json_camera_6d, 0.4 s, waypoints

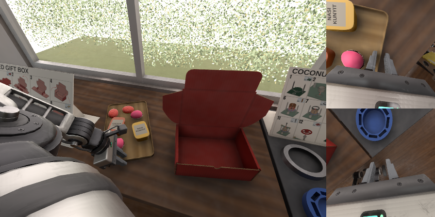R 397 276 244, 11 66 74, 75 43 -50, 31. L -149 189 538, 36 61 71, 18 70 -69, 22. Base. Head 42 40. Camera 515, 0 -76 -65
{"right": {"position": [0.397, 0.276, 0.244], "rotation": [0.654, -0.610, 0.447, 0.748, 0.432, -0.504], "gripper": 0.031}, "left": {"position": [-0.149, 0.189, 0.538], "rotation": [0.916, -0.376, -0.143, 0.178, 0.698, -0.694], "gripper": 0.022}, "base": [0.000, 0.000, 0.000], "head": [0.725, 0.704]}

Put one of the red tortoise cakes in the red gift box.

{"right": {"position": [0.397, 0.276, 0.244], "rotation": [0.654, -0.610, 0.447, 0.748, 0.432, -0.504], "gripper": 0.031}, "left": {"position": [-0.159, 0.154, 0.507], "rotation": [0.939, -0.336, -0.079, 0.182, 0.675, -0.715], "gripper": 0.025}, "base": [0.000, 0.000, 0.000], "head": [0.724, 0.705]}
